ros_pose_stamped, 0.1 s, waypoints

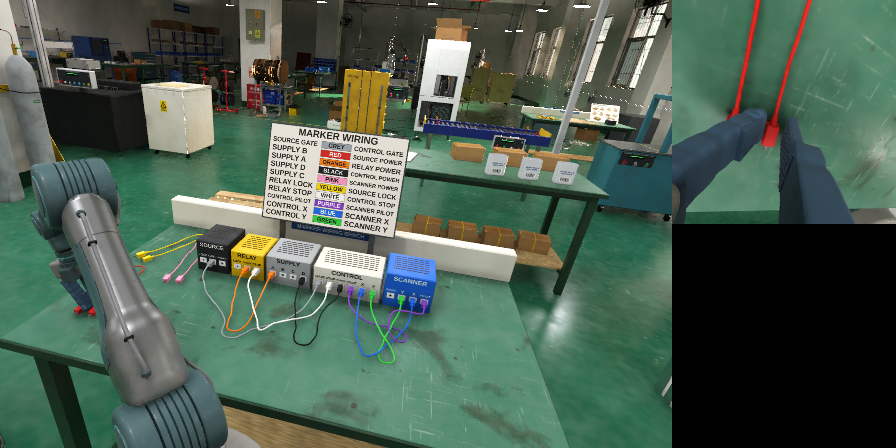R 482 385 821, -3 -27 -96, -10 -96 27, 21. Base. Camera -337 -197 1481, 91 -3 -41, 0 -100 8
pose: {position: {x: 0.4816, y: 0.3847, z: 0.8212}, orientation: {x: 0.989, y: -0.054, z: -0.009, w: 0.138}}
gripper: {position: 0.0208}
base: {forward: 0.0000, left: 0.0000, turn_left: 0.000}

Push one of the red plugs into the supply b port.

pose: {position: {x: 0.4815, y: 0.3854, z: 0.8177}, orientation: {x: 0.989, y: -0.054, z: -0.008, w: 0.137}}
base: {forward: 0.0004, left: -0.0001, turn_left: 0.000}
